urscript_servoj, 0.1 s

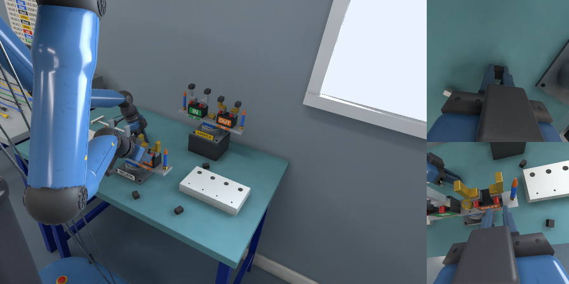R joints -30 -41 124 -30 -45 44, 324 -166 149, 71 0 -70, 1 -100 0, 23. L joints -16 20 54 20 -61 -61, 544 17 19, 13 -35 -93, -93 -36 0, 19. Torso joints 837. Base. Camera -327 -715 779, 77 34 -55, 46 -88 10
servoj([-0.5254, -0.7234, 2.1586, -0.5257, -0.7838, 0.7688]) # right
rq_move(191) # right
servoj([-0.2736, 0.3415, 0.9405, 0.3452, -1.0719, -1.0686]) # left
rq_move(204) # left
set_torso([0.837])
set_base([0.000, 0.000, 0.0000])

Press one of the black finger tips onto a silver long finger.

rq_move(251) # left
set_base([0.000, 0.000, -0.0002])
